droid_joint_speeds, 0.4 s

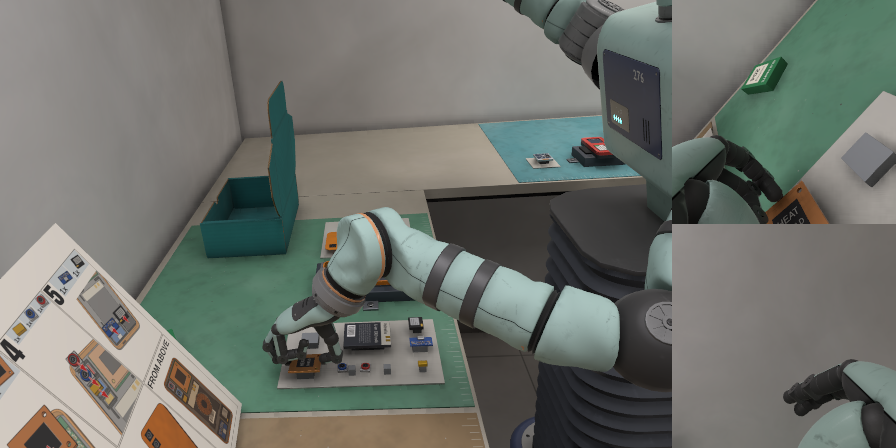R joints 124 76 -68 131 -139 77 -64, 466 -45 448, 40 75 -52, 91 -37 17, 81, tips 13 -10 103, 18 89 104, 3 90 105. L joints 45 48 -25 92 62 -84 57, 612 285 17, -1 0 -100, -100 1 1, 22, tips 13 -15 90, 14 -62 91, 5 -37 59. Torso joints 194. Camera 514 847 480, 7 -90 -42, -100 -4 -8

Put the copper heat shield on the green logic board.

[0.00, 0.00, 0.00, 0.00, 0.00, 0.00, 0.00, 0.00, 0.000, 0.000, 0.000, 0.000, 0.000, 0.000, 0.000, 0.000, 0.000, 0.11, -0.16, -0.10, 0.25, -0.06, -0.32, 0.43, 0.91, 0.000, -0.002, -0.001, 0.000, 0.000, 0.000, 0.000, 0.000, -0.007, 0.000]
